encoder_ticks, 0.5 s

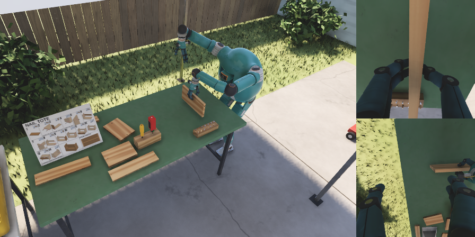R joints 123 73 -62 91 112 -115 -36, 473 -242 375, 0 0 -100, 0 100 0, 126, tips 0 -75 146, 12 74 147, -12 74 147. L joints 107 38 -70 91 90 -93 75, 498 12 135, 1 1 -100, -100 0 -1, 11, tips 0 15 145, 12 -13 146, -12 -13 146. Torso joints 422. Base. Camera 1509 1234 1359, -43 -60 -68, -84 54 5
3446,2877,1343,3088,3323,735,1634,126,0,-75,146,12,74,147,-12,74,147,3261,2481,1252,3078,3069,987,2906,11,0,15,145,12,-13,146,-12,-13,146,422,0,0,2048

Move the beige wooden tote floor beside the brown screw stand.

3445,2878,1343,3088,3324,735,1634,126,0,-75,146,12,74,147,-12,74,147,3243,2479,1247,3082,3052,1005,2909,0,0,-20,123,12,18,128,-12,18,128,422,0,0,2048
